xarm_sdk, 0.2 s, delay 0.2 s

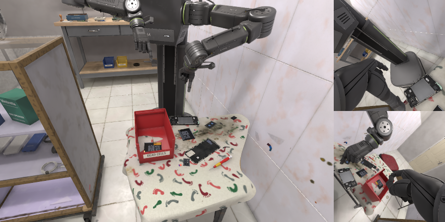R 366 49 916, -1 -3 -100, 70 71 -3, 0, tips 28 65 80, 24 92 102, 4 34 54, -8 31 49, -18 32 46. L 313 242 780, 8 -8 -99, 89 46 3, 61, tips 13 11 103, 13 -89 104, 6 -37 63, -9 -34 56, -18 -33 50. Camera 1027 434 1127, -76 -32 -56, -39 92 0
right.set_servo_cartesian([365.8, 49.3, 916.2, -178.2, 0.9, 135.4])
right.set_gripper_position(0)
right.move_thumb(27.7, 65.5, 79.5)
right.move_index(24.1, 92.4, 101.9)
right.move_middle(4.3, 33.8, 54.1)
right.move_ring(-8.2, 31.3, 49.3)
right.move_little(-18.4, 31.5, 45.8)
left.set_servo_cartesian([313.2, 241.6, 779.6, 178.1, 6.1, 117.0])
left.set_gripper_position(640)
left.move_thumb(12.8, 10.6, 103.2)
left.move_index(12.9, -88.6, 103.9)
left.move_middle(5.5, -36.8, 63.0)
left.move_ring(-8.6, -33.8, 55.7)
left.move_little(-17.7, -33.1, 50.1)

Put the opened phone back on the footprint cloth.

right.set_servo_cartesian([365.7, 49.3, 916.3, -178.1, 0.9, 135.3])
right.move_thumb(27.8, 65.8, 79.7)
right.move_index(23.9, 92.2, 101.6)
right.move_middle(4.3, 33.8, 54.0)
right.move_ring(-8.2, 31.4, 49.3)
right.move_little(-18.3, 31.5, 45.4)
left.set_gripper_position(850)
left.move_thumb(12.9, 10.7, 103.2)
left.move_index(16.5, -89.6, 104.0)
left.move_middle(3.7, -84.6, 105.8)
left.move_ring(-10.5, -82.8, 103.2)
left.move_little(-23.3, -74.0, 89.5)
